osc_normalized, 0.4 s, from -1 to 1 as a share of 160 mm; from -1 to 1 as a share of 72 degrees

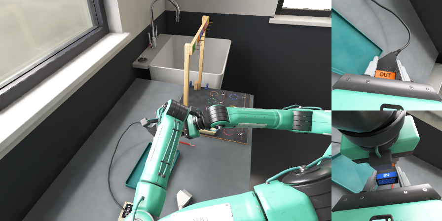R 568 399 912, 44 79 -43, 85 -22 47, 50. L 589 450 897, 50 23 -83, 86 -23 46, 46. Camera -38 613 1549, 73 -25 -64, -35 -94 -4

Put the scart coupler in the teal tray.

[0.002, -0.002, 0.001, 0.000, 0.000, 0.000, 0.28, 0.007, 0.021, -0.006, 0.003, 0.001, 0.004, 0.35]
